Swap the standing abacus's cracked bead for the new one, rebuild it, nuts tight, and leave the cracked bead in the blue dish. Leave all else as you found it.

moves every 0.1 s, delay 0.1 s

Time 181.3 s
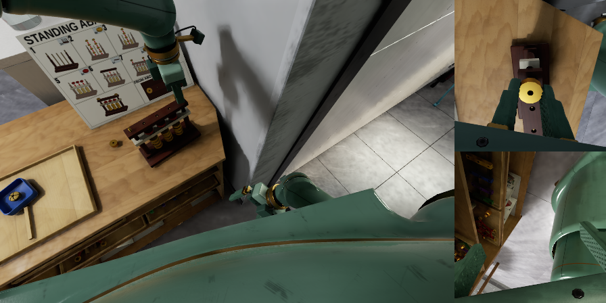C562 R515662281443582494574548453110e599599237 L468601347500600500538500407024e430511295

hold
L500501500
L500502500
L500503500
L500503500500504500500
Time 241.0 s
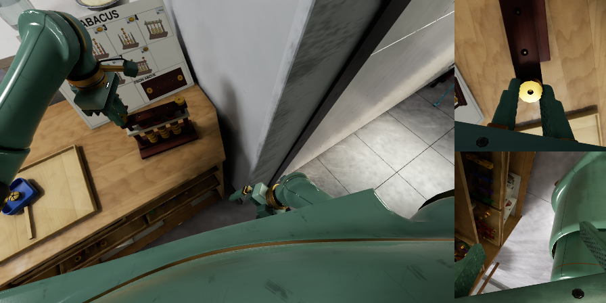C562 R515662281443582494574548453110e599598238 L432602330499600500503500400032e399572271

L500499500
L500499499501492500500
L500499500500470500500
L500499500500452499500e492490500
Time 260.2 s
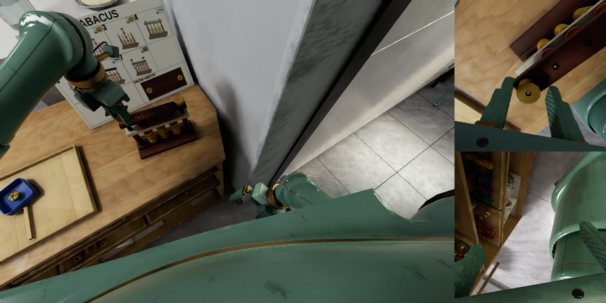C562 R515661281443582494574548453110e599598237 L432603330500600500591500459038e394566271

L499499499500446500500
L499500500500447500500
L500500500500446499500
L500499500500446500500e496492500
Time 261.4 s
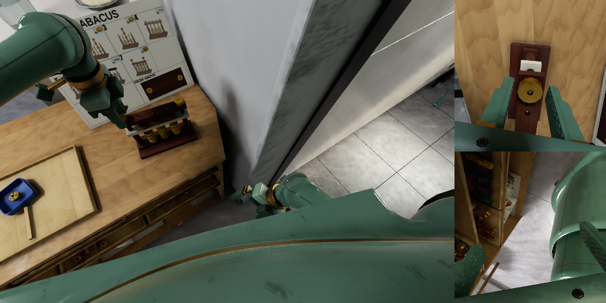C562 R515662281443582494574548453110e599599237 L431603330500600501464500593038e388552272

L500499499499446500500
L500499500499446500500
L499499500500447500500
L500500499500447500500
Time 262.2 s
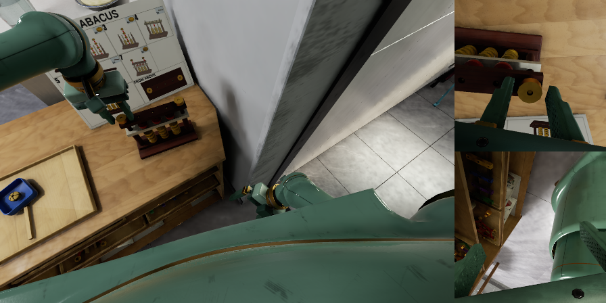C562 R515662281443582494574548453110e599598237 L431603330500600500407500464038e386543273

L500499500500446500500e500493501
L500499500500445500500
L500500499500446500500
L500499499500447500500
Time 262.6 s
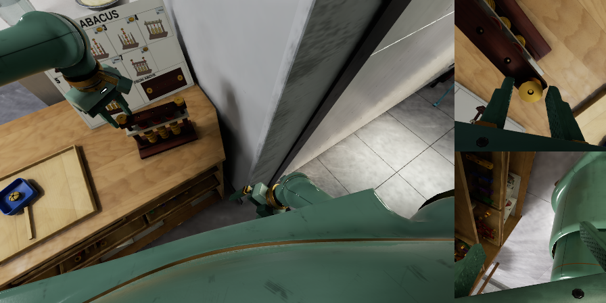C562 R515662281443582494574548453110e599599238 L431603330500600500459500409038e386540273

L500499499500461499500
L500499500500483499500
hold
hold
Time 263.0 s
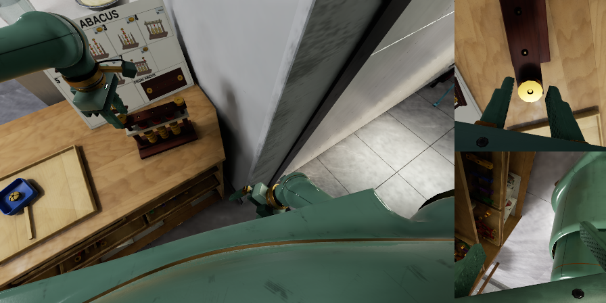C562 R515662281443582494574548453110e599599238 L431603330500600500503500400038e386537274

hold
hold
L500500500500500500462
hold
hold
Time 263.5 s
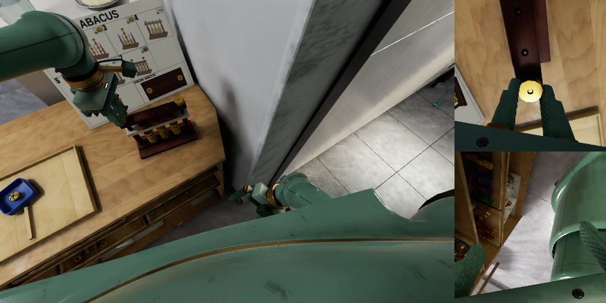C562 R515662281443582494574548453110e599599238 L431603330500600500503500400024e386537274

hold
L500500500500506500500
L500500500500524500500
L501500500500541500500
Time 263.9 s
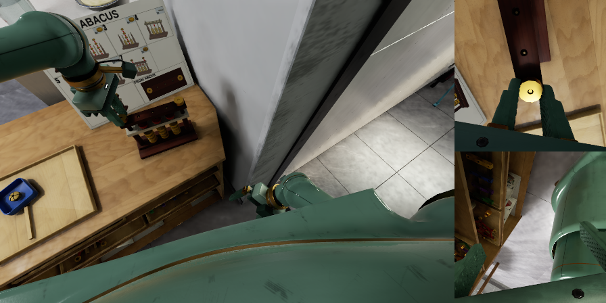C562 R515662281443582494574548453110e599599238 L431603330500600500495500400024e386537274

L501500500500548500500
L501500499500550500500
L501500499500550500500
L500500499500550500500
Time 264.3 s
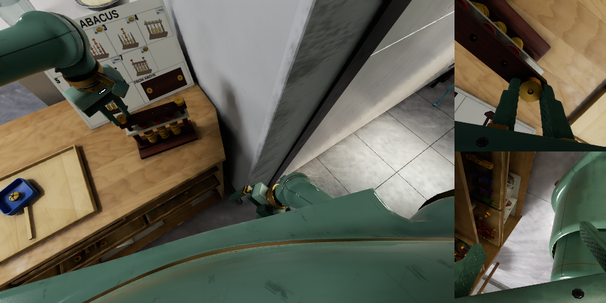C562 R515662281443582494574548453110e599599237 L431603330500600500433500426024e386540273

L500500499500550500500
L500500499500549500500
L500500499501550500500
L500500499501549500500e501513498
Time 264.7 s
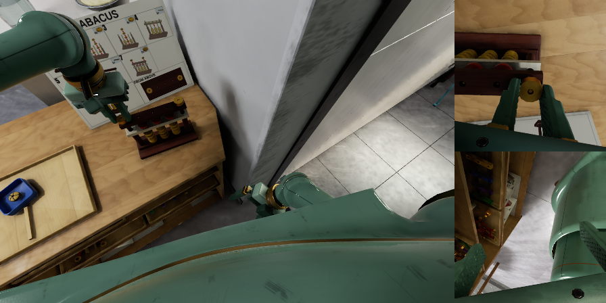C562 R515662281443582494574548453110e599599237 L431603330500600500401500489024e386544273

L500501499500550500500
L500501500500549500500
L500502499500550500500
L500502499500550500500
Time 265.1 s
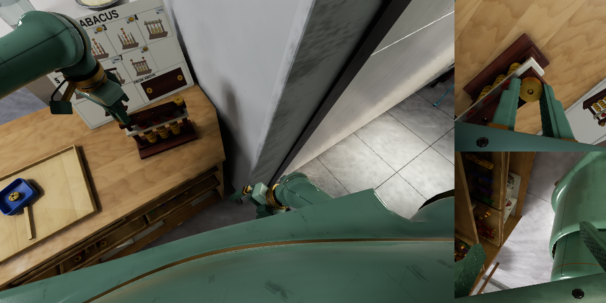C562 R515662281443582494574548453110e599599237 L431603330500600500418500558024e387548272

L500503499500550500500
L500503499500549500500
L500504499501550500500
L500505500501551500500
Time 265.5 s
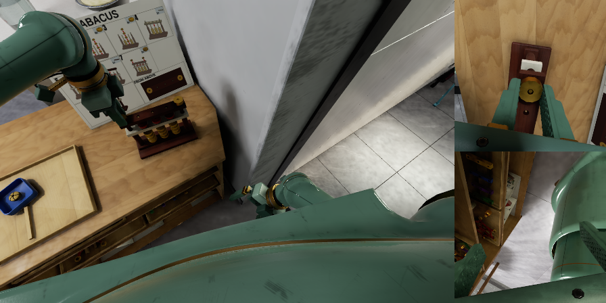C562 R515662281443582494574548453110e599599238 L431603330500600500477500597024e388552272

L500505500500550500500
L500506500500550500500e504516497
L500506500500550500500
L500507500500550500500
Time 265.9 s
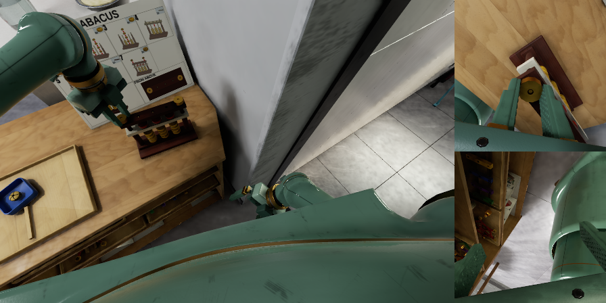C562 R515662281443582494574548453110e599599238 L431603330500600500547500588024e389556272

L500507500500551500500
L500508501500550500500
L500508501500549500500
L501509501500544500500
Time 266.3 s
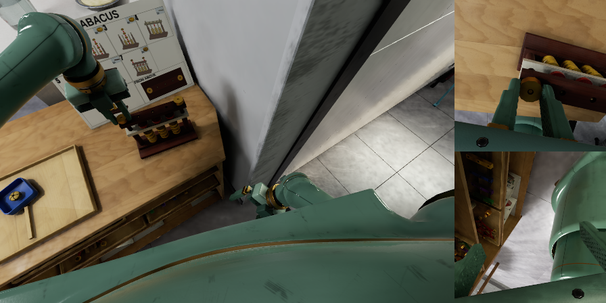C562 R515662281443582495574548453110e599599238 L431603330500600500594500534024e390560272

L501509501500526500500e505513497
hold
hold
L501509501500519499500
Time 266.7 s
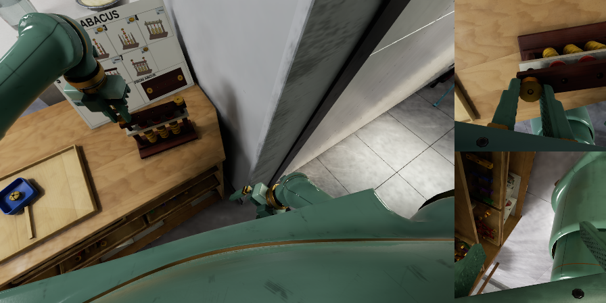C562 R515662281443582494574548453110e599599238 L431603330500600500600500502024e391562271

L501509501500539500500
L501509501500549500500
L501509501500549500500
L502509501499549500500e510518497
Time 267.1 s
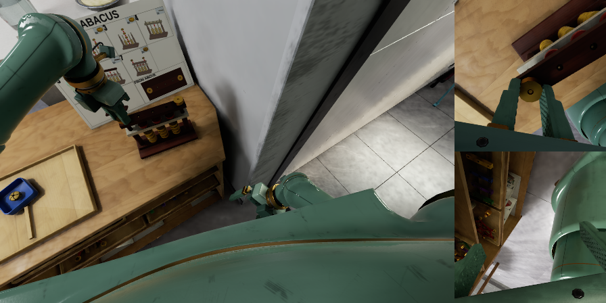C562 R515662281443582494574548453110e599599238 L431603330500600501587501450024e392565271

L502509501499549500500
L502509501500549499500
L502509500500547499500
L502509500500531500500
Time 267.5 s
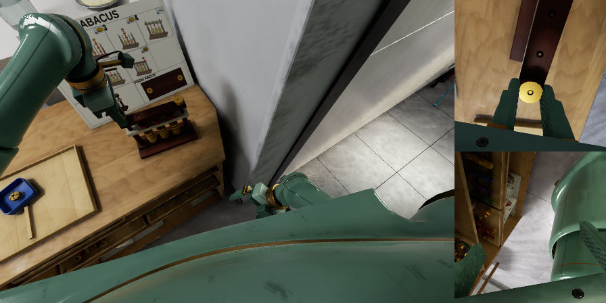C562 R515662281443582494574548453110e599599238 L431603330500600501535500406025e395569271

L502508500500514500500
hold
hold
L501503500
L501501500499501500520
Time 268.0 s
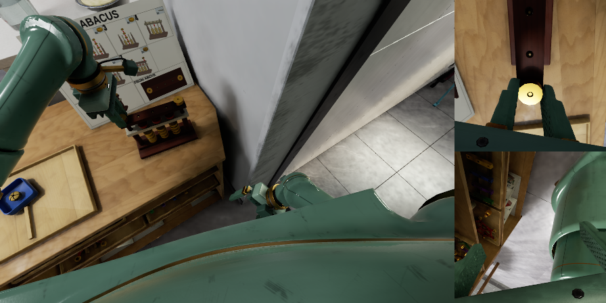C562 R515662281443582494574548453110e599599238 L431604330500600501517501401025e397571270

L501500500
hold
hold
hold
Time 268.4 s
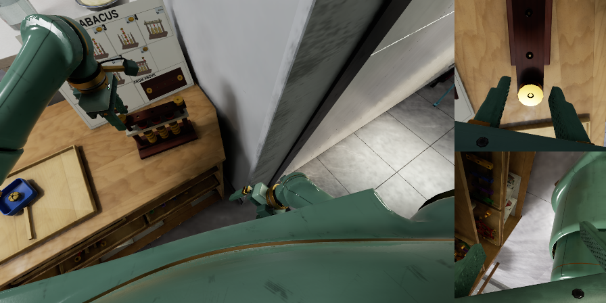C562 R515661281443582494574548453110e599599237 L431604330500600500516500401045e397570270

hold
L500490499500499500500
L499480497500498500535
L496475491500495500500
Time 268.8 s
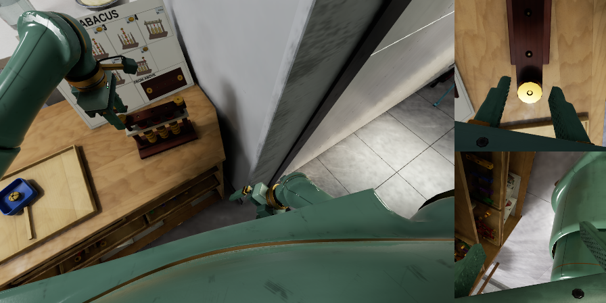C562 R515662281443582494574548453110e599599237 L431601330500600500517500401045e396569270

L492477483500490500500
L487478474500485499500
L484476468500481499500
L483475465499480500500
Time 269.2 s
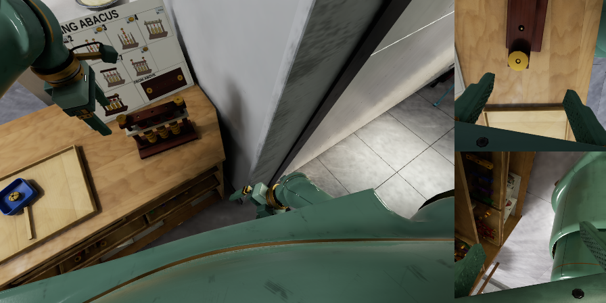C562 R515662281443582494574548453110e599599237 L427592322500600501532501405080e387560267

L484476466499480500500
L486480472499483500500
L490486479499487500500
L495492489
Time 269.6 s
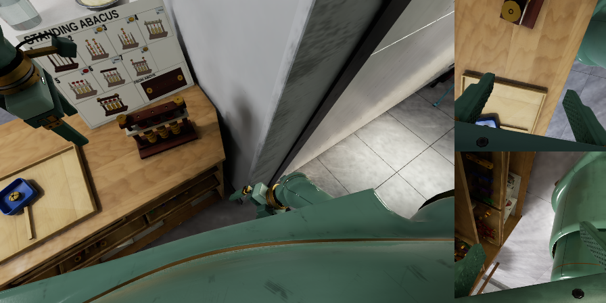C562 R515662281443582494574548453110e599599238 L421583309500600501555501417080e376550257

L498497496
hold
hold
hold
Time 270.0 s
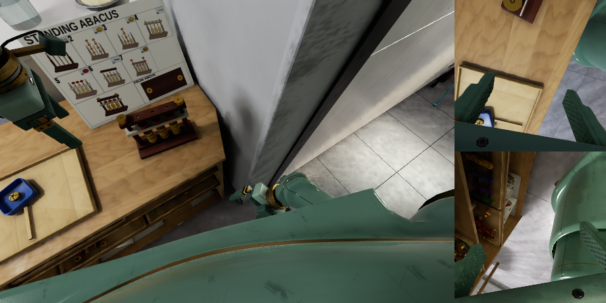C562 R515662281443582494574548453110e599599237 L420581308500600500558500419080e375547255

hold
hold
hold
hold
